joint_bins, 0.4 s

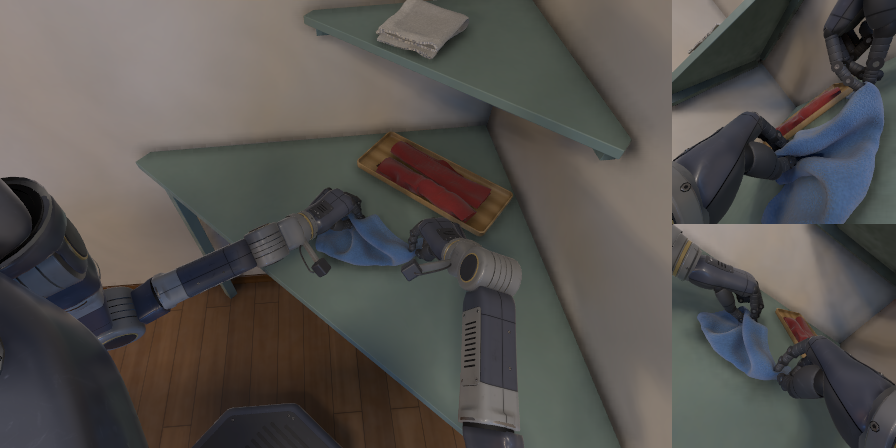R joints 35 48 -67 78 67 -54 -22, 564 -43 65, 3 24 -97, 65 73 21, 0, tips 15 50 122, 25 62 125, 4 40 121, -10 43 56, -22 42 51. L joints 74 14 -96 96 -25 -28 40, 564 124 44, 58 -6 -81, -81 8 -59, 0, tips 18 -37 125, 24 -54 127, 6 -50 125, -10 -42 57, -22 -42 52. Torso joints 553. Base. Camera 144 -233 776, 42 42 -81, 66 -75 -5

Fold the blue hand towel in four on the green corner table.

128 128 128 128 128 128 128 1 128 128 128 128 128 128 128 128 128 128 128 128 128 128 128 128 128 128 128 128 128 128 75 127 140 129 128 120 128 128 119 128 128 129 133 128 130 132 128 128 128 128
